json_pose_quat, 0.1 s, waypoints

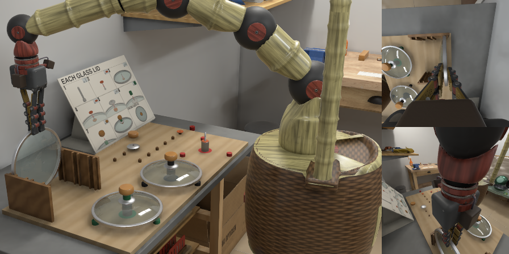R 788 227 235, 0 0 -100, 99 -17 0, 11. Base. Camera -52 1391 772, 28 -89 -37, -95 -30 1
{"arm": {"position": [0.788, 0.227, 0.235], "rotation": [0.000, 0.765, 0.644, -0.003], "gripper": 0.011}, "base": [0.000, 0.000, 0.000]}

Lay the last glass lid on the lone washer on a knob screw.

{"arm": {"position": [0.784, 0.223, 0.302], "rotation": [0.000, 0.768, 0.641, 0.000], "gripper": 0.000}}
